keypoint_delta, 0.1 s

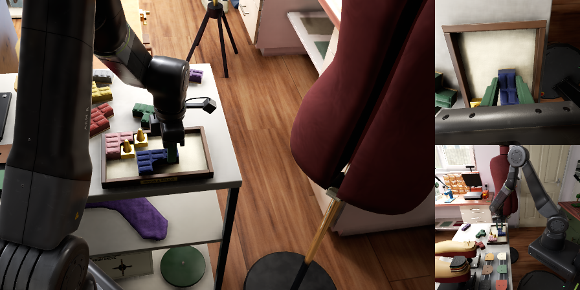R -59 757 677, 0 100 0, 22 0 -98, 30. Base. Camera 798, 5 73 68, 100 -7 0

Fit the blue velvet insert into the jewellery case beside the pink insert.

R498500500500500495498500504
